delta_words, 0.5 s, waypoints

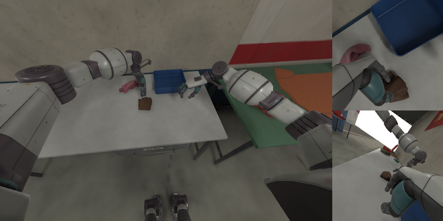R 138 565 528, -26 97 -1, -97 -26 1, 37, tips 22 29 153, 30 86 155, 6 87 154. L -170 603 585, 13 65 -75, 11 -76 -64, 29, tips 21 -33 153, 30 -82 154, 6 -83 154. Base. Head -6 54. Camera 1486, 0 81 58, 100 0 0

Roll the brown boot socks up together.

R down 1 near 1 tipaway 0 open 1t500500500i500500500 L right 4 up 41 near 24 tipaway 24 cw 1 tipleft 3 close 1t500500500i500500500 B500500500 E501500
